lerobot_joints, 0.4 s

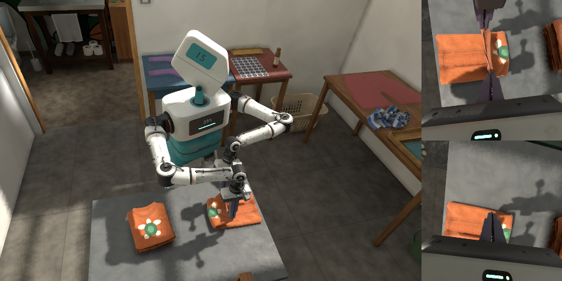R joints 91 19 -90 84 82 -92 -98, 529 -83 897, 13 -10 -99, -29 -96 5, 3. L joints 94 20 -95 118 77 -71 85, 380 -39 896, 21 -27 -94, -29 -94 20, 3. Torso joints 323. Base. Camera 1065 -617 2069, -60 42 -68, 53 85 6
{"right_j1.pos": 91.0, "right_j2.pos": 18.8, "right_j3.pos": -90.5, "right_j4.pos": 84.0, "right_j5.pos": 81.7, "right_j6.pos": -91.7, "right_j7.pos": -98.4, "right_grip.pos": 2, "left_j1.pos": 94.0, "left_j2.pos": 20.1, "left_j3.pos": -95.2, "left_j4.pos": 118.1, "left_j5.pos": 76.8, "left_j6.pos": -71.3, "left_j7.pos": 85.3, "left_grip.pos": 2, "t1.pos": 322.6, "forward.pos": 0.0, "left.pos": 0.0, "turn_left.pos": 0.0}

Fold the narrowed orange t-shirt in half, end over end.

{"right_j1.pos": 90.9, "right_j2.pos": 21.6, "right_j3.pos": -90.2, "right_j4.pos": 86.3, "right_j5.pos": 81.5, "right_j6.pos": -91.8, "right_j7.pos": -97.5, "right_grip.pos": 0, "left_j1.pos": 93.7, "left_j2.pos": 18.4, "left_j3.pos": -94.9, "left_j4.pos": 116.7, "left_j5.pos": 77.0, "left_j6.pos": -71.1, "left_j7.pos": 84.3, "left_grip.pos": 0, "t1.pos": 322.6, "forward.pos": 0.0, "left.pos": 0.0, "turn_left.pos": 0.7}
